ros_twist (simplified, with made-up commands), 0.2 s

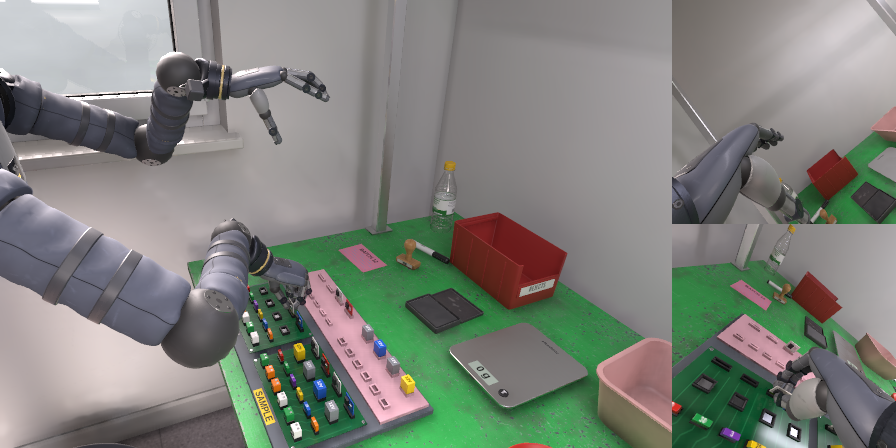R 549 -56 800, 7 1 -100, 99 -8 7, 1, tips 15 39 124, 24 55 125, 6 55 124, -10 43 56, -22 42 51. L 586 -26 1192, 64 -18 -74, -71 20 -67, 96, tips 15 12 123, 21 -106 124, 4 -106 125, -13 -107 122, -28 -104 102. Base. Camera 239 -823 1421, 42 78 -46, 89 -46 3

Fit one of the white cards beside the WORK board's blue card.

right_twist: {linear: {x: -0.001, y: -0.004, z: -0.030}, angular: {x: 0.00, y: 0.00, z: 0.00}}
right_gripper: {position: 0.000}
right_thumb: {thumb_x: 0.000, thumb_y: 0.000, thumb_z: 0.000}
right_index: {index_x: 0.000, index_y: 0.000, index_z: 0.000}
right_middle: {middle_x: 0.000, middle_y: 0.000, middle_z: 0.000}
right_ring: {ring_x: 0.000, ring_y: 0.000, ring_z: 0.000}
right_little: {little_x: 0.000, little_y: 0.000, little_z: 0.000}
left_twist: {linear: {x: 0.000, y: 0.000, z: 0.000}, angular: {x: 0.00, y: 0.00, z: 0.00}}
left_gripper: {position: 0.096}
left_thumb: {thumb_x: 0.000, thumb_y: 0.000, thumb_z: 0.000}
left_index: {index_x: 0.000, index_y: 0.000, index_z: 0.000}
left_middle: {middle_x: 0.000, middle_y: 0.000, middle_z: 0.000}
left_ring: {ring_x: 0.000, ring_y: 0.000, ring_z: 0.000}
left_little: {little_x: 0.000, little_y: 0.000, little_z: 0.000}
cmd_vel: {linear: {x: 0.000, y: 0.000}, angular: {z: 0.00}}
